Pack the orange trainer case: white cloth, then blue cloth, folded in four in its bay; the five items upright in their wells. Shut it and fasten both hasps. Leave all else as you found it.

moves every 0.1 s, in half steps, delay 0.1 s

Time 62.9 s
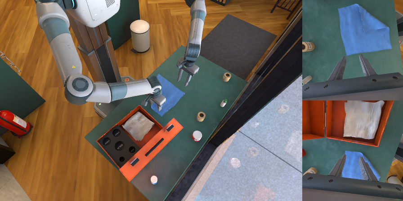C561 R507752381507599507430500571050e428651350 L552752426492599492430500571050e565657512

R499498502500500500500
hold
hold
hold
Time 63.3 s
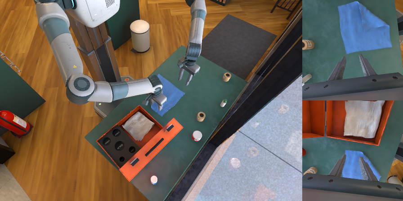C561 R508752381507599507430500571050e429651350 L553752426492599492430500571050e565657512

hold
L498498499
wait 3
R501508504e507502504 L494506498
R504520507502500499500e511508507 L493518496499500502500
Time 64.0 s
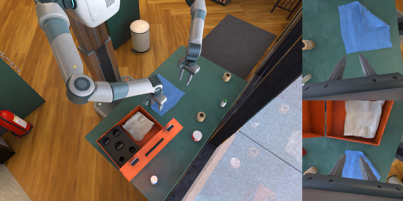C561 R508752381507599507430500571050e429651350 L553752426492599492430500571050e565657512

R511542513505500495500e513526514 L486540490497500503500
R516560519506500493500e511546522 L483560485494500507500
R519574522506500491500e512556526 L480574482492500508500
R518578524506500491500 L479576484492500508500
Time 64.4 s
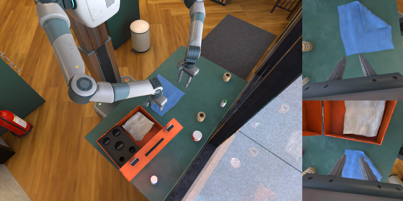C561 R509757383509599509430500571050e430654351 L551757425490599491430500571050e564660510

R516570519506500493500 L483568487
R510558515 L488558492495500503500
R506550508503500497500 L491548495
R502544507 L494544498
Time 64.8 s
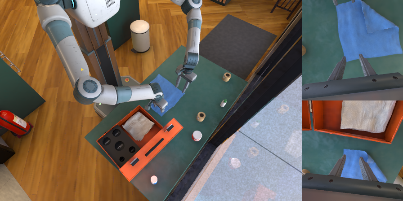C561 R512769386512598513430499571050e432662355 L549769422487598488430499571050e560668509

R499540504 L496538499
R499532502 L498532501
L498520499498500499500
R498510501
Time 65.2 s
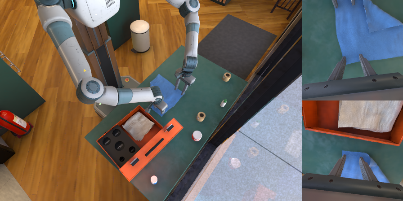C561 R513776386513598514430499571050e432667358 L548776422486598487430500571050e557672507

R498506501
R498506501500500500490 L498504501500500500490
R498506501500500500490 L498504501500500500490
R498506501500500500490 L498504501500500500490
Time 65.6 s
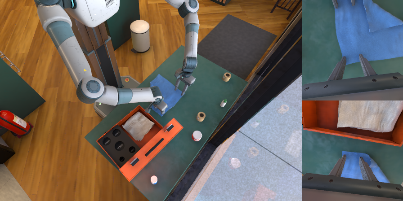C561 R513776386514598513430500571040e433667358 L548776421486598486430500571040e557672507

R498506501500500500490 L498504501500500500490
R496506501500500500490 L498504501500500500490
R496506501500500500490 L498504501500500500490
R496506501502500501490 L498504501500500500490
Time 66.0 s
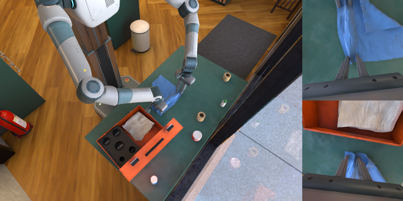C561 R513776386514598513430500571020e433667358 L548776421486598486430500571024e557672507

R496506501502500501490 L499504502500500500490
R496506501500500500494 L499504502500500500493
R496506501500500500494 L499504502500500500494
L497504503
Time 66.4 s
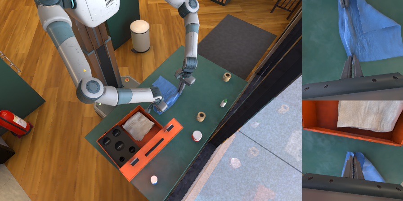C561 R513776386514598514430500571004e432668358 L548776421486598486430500571006e557672507

hold
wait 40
R496496501 L497494505e502492499
R495480505 L494478509e509484505
R491452510 L490448514500498500500e521468516
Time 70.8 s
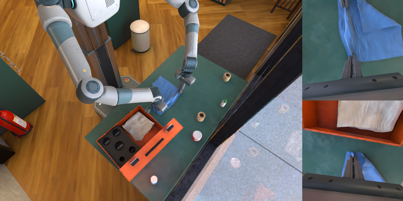C561 R513776386514598514430500571003e432668358 L548776421486598486430500571003e557672507

R490418514500498500500 L485416517
R484390521 L484388522
R483374526 L478372527499498502500
R479368532500498500500 L474366534
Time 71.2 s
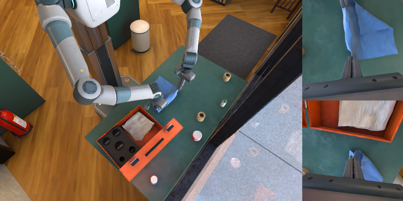C561 R512767388514598514429500571002e430662354 L547766423487598486429500571003e561666511

R477366537 L468366541499498502500e535432547
R469370546502496501500 L461374552499496502500e532434550
R463376554502494501500e490434477 L455378558
R456384565502494501500e489436478 L446386568499494502500
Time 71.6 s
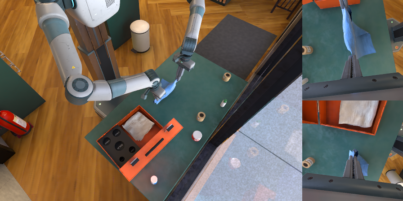C561 R508746393514598514429501570002e427651349 L542745429486598485428501570003e567655520

R453390574502492501500 L440392575499494502500
R451402574 L440404577501494502500
R455414569502494501500 L445416572501494502500
R463434554 L458436557501496502500
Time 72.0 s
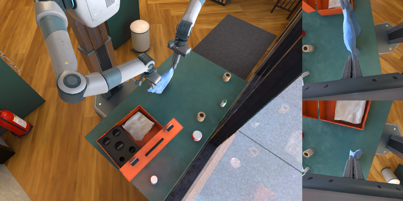C561 R501728404514598515426501567002e425641346 L534728440487598484426501567003e571647530

R474456536502496501500 L471456538
R491484516 L488484515
R507508498 L503510497
R524534480 L522536479
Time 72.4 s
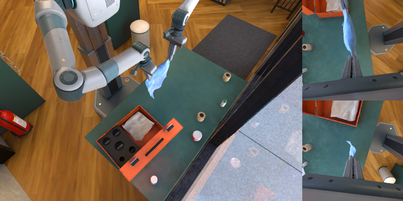C561 R497719411514598516425500566002e426638345 L529720447486598484425500566003e572643536

R538554467 L536556466
R547568457 L547568457
R552574452 L552574452
R555578451e526538519 L557576449
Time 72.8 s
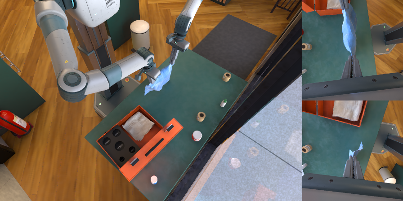C561 R502726407513598516424499566002e427641346 L534727443486598484425499566003e571647533

R558578447e531538523 L559578450
R560580448e534540526 L560578448
R560580446e534542528 L560580448
R560580446 L560580446
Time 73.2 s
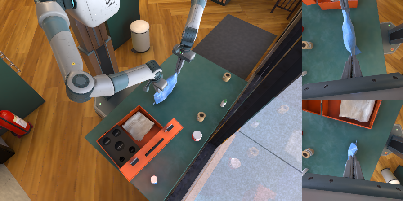C561 R512739398513598516424499565002e431647350 L543739435485598484425499566003e569653527

R561580444 L562580446
R560578446 L562580446
R562578448 L562578446e471538430
R557572451 L557572449
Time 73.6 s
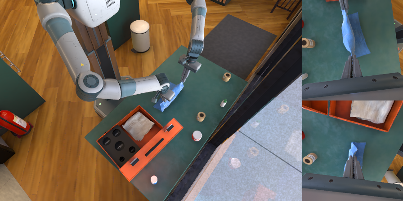C561 R523754388513598517424499565002e439656357 L555754425485598485425499566003e564661515

R554566452 L552566452
R549560455 L549560455
R546556459 L544556458
R538548467 L538546465
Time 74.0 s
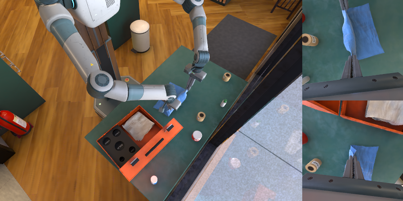C561 R532765381513598517424499565002e447663365 L563765417485598484425499566003e559666504

R528536474 L530534473
R514522485 L516522486
R506508493
hold
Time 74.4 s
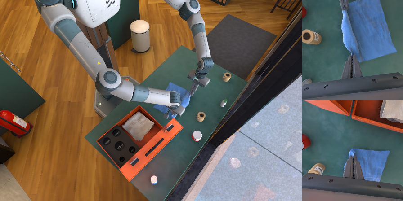C561 R537771377513598516424499566002e451667370 L568771413485598484425499566003e555669498

hold
hold
R498498499500500500527 L500498500500500500527
hold
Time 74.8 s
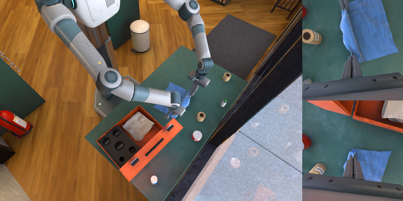C561 R537771377514598516424500566002e451667370 L568771413486598484425500566003e555669498

hold
L498496501
R498496501
R498486501 L498486501
R498474501 L497474503
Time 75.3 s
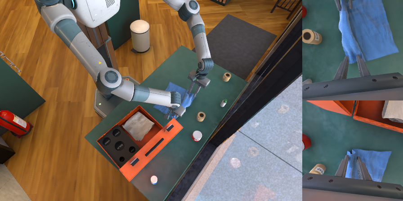C561 R537771376513598516424499566029e451667370 L568771413485598484425500566030e555669498

R495452503 L497452505
R488434505498500499520 L493434511501500498520
R464426511495500503500 L483426533503500497500e535454538
R437428518492500506500 L472428557508500492500
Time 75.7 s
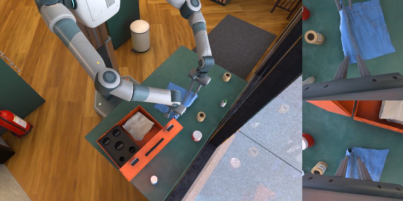C561 R537766377514598516425500566033e450664367 L568766413486598484425500566037e558666501

R417436523489500510500 L465436577511500490500
R412446526489500511500 L461448583513500491500
R423460523491500510500 L466462572510500492500
R446474516 L476472551
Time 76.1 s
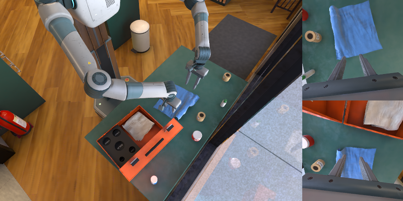C561 R526755379510599510425501566049e442655358 L564756423491599488425501566050e564658511

R466486510497500505500 L486486529505500497500
hold
hold
hold
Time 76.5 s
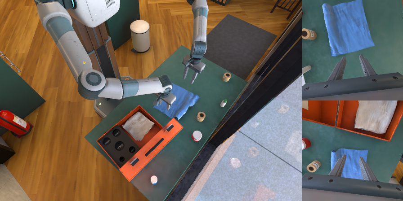C561 R519752381507599507425500566049e439652355 L561752429493599491424500566050e566656516

L496496501
hold
R502502501501498498494 L496502499500498500494
R506510500502496499500 L495510497498496501500
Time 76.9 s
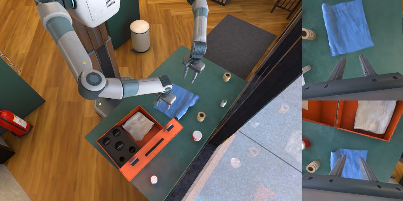C561 R519752381506600507425500566049e439652355 L561752429493599492425500566050e566656515

R517528498505492497500 L490528489497492503500
R530548496505488495500 L486550482495486505500
R543564495508482494500 L484566475492482506500
R549574495508480494500 L483574473490478506500e475550479
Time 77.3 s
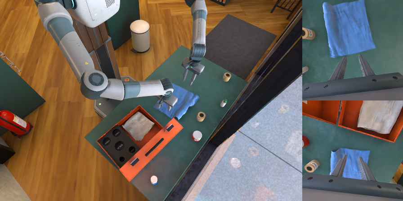C561 R523757381508599510422500562043e441654357 L560757427492599490421500562044e565659514

R543574495508482494500 L483572477490482506500
R532564498505488495500 L486562482
R516554500503492495500 L490552489496494501500
R506548502 L493546494
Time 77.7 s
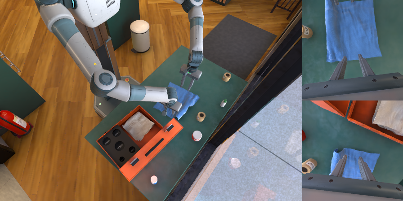C561 R529769380509598516416499554043e446663365 L558769424490598485416500554044e561666512

R501544502 L495540497
R499538502 L496536499
R499526502 L498526499
R498514501 L498514499
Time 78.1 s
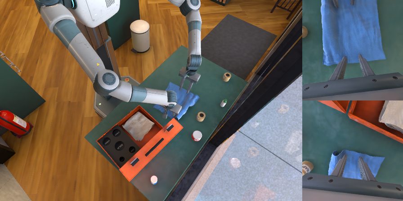C561 R530776380510598516415499553043e448668369 L557776423490598484416500554044e559670510

hold
R498504501
R498504501500500500490 L498504501499500502490
R498504501500502500490 L498504501499500502490
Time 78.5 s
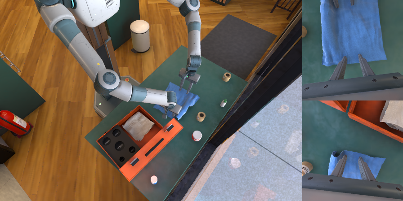C561 R530776380510598516415500553043e449669370 L557776423490598484416500554044e558671510

R498504501500502500490 L498504501500500500490
R498504501500500500490 L498504501500500500490
R498504501500500500490 L498504501500500500490
R498504501500500500490 L498504501500500500490
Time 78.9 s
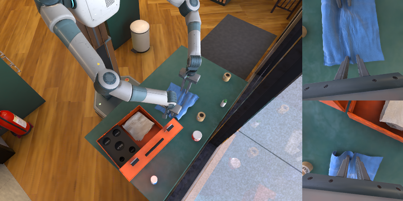C561 R530776380510598516416500554023e449669370 L557776423490598484416500554024e558671510

R498504501500500500490 L498504501500500500490
R496504501500500500493 L498504501500500500491
R496504501500500500494 L497504503500500500493
R496504501
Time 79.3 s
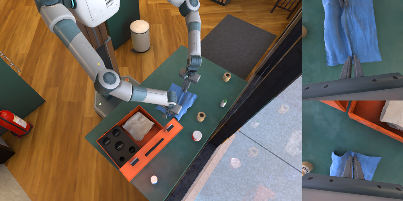C561 R530776380510598516416500554004e449669370 L557776423490598484416500554005e558672510

L497504503
hold
hold
hold
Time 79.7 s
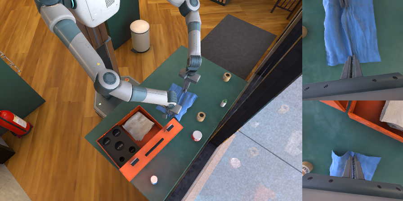C561 R530776380510598516416500554004e449669370 L557776423490598483416500554005e558672510

hold
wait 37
R499494502500498500500 L497492505500498500500
R503480503500496500500 L495478509500494500500
R511454505500490500500 L494450515500488500495
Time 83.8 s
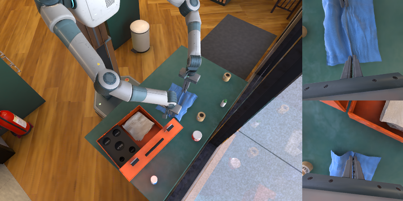C561 R530776380510598516415500553003e449669370 L557776423490598483415500553004e558671510

R519424507501484498495 L493422519500484500500e529458533
R527402514502478499500 L488402528500476500500e534448544
R537394518502472499500 L484396535500472500500e534446551
R544402522502466499500 L484406537498464499500
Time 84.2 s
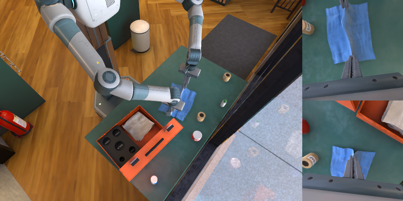C561 R534765381509598517411500546002e450664368 L556765426492598482411501545003e562666516

R549416526501460498500 L484422537498460499500
R552432529501456496500 L484436535498454499500
R558438530499454496500 L484442537499454498500
R560442531500454494500 L481446538499452498500
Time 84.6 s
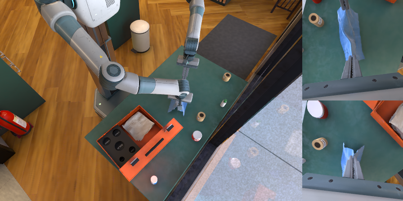C561 R542752385506598520403501525002e456657370 L554752432497598480403502524003e566660525

R558444530499454496500 L481446538499454496500
R552448531501456496500 L482450537499456496500
R547454527501462496500 L483456533499460498500
R536464520499470496500 L487466525499470498500
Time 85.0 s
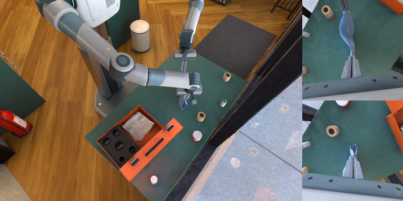C561 R552744390503598521400503501002e467653378 L552744438504598479400504499003e567658532

R523476514499480496500 L487476517501478498500
R502494507 L483494508501488498500
R481512501501496496500 L473512501501492496500
R458534495502500492500 L457534497500496492500e489526472
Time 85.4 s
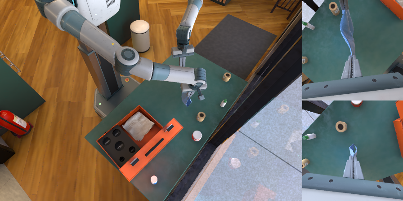C561 R556741393503598521401505489002e472651384 L550741440507598479401505487003e568658534

R440552492503502488500 L442550493501496488500
R428562491502502486500 L430562491502498486500
R422566491502502486500 L423566492502498486500
R419566493504502486500 L420568491502498486500
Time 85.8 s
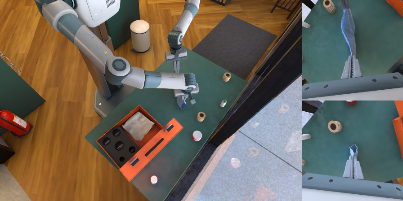C561 R548749391508597522401511490002e462655375 L541749439514597480402511485003e565663530

R417566494503502488500 L417568492501498488500
R415566494503502488500 L414568489501496488500
R413566491503502488500 L414566489501496490500
R413562491503502490500e421530462 L416562490501498490500
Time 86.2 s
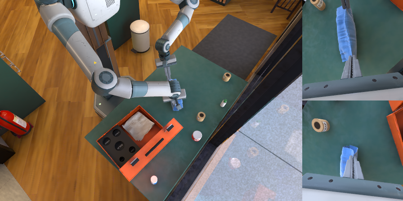C561 R535760390515596523402517492002e448661365 L529760438520596482403518484003e559674522

R418556490502502492500e427528470 L418554490500498492500
R419548493e434522474 L419548493500500494500
R423544494501500496500e437522479 L425542492500498494500
R435534495501500496500 L435536495
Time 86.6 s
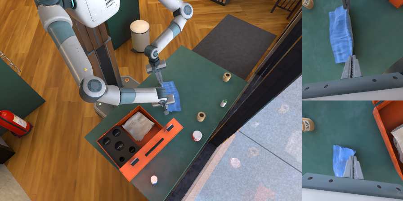C561 R522769388519595524403522493002e435666359 L516769436525595482404522483003e551684514

R449526497 L447528496
R468516497 L468516497
hold
hold
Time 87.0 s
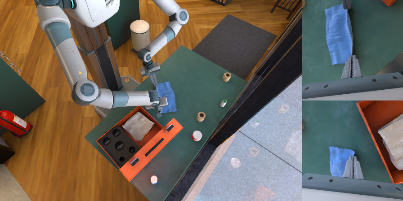C561 R514773387521595524403523493002e427668356 L508774435526595482404523483003e545690509

R499498502498500499500
hold
hold
hold
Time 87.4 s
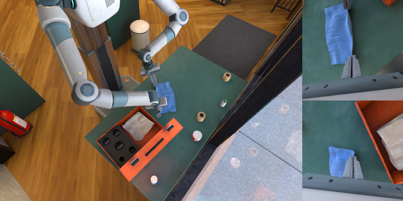C561 R514774387521595523403523493002e427668356 L508774435526595482404523483003e544691509

R498498501500500500528 L498498501501500498528
hold
hold
L499498502500500500500
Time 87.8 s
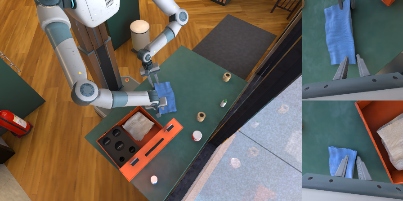C561 R514774387521595523403523493030e427668356 L507774435527595482404524483031e544691509

R498492501 L498492501e507490496
R495482503 L496482501499500502500
R491464502499500504500 L494462500498502506500
R486442505498498508500 L494442500500502508500
R486436507499504510500 L502436499499510510500
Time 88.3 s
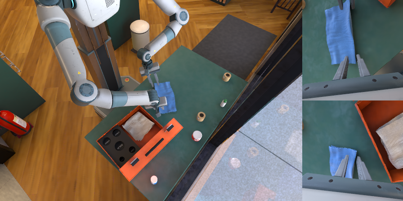C561 R513772387521595523403523493030e426667355 L507772435526595482404523483031e545689508

R489444511501514511500 L516444494499522510500
R490460514506526510500 L531462492499534512500
R494470515506536510500 L546474492499542512500
R495476517508542510500 L555480490501546513500
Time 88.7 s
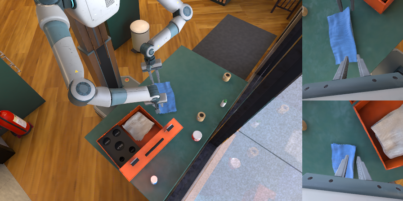C561 R511763388517596523402518499030e426662352 L509763434519596480402517492031e551683511

R495480517508546510500 L559482489499548512500e552428531
R495482519508546510500 L561482489499548512500
R497482520508546510500 L562482492499548512500
R496482522506546510500 L563482490499548512500
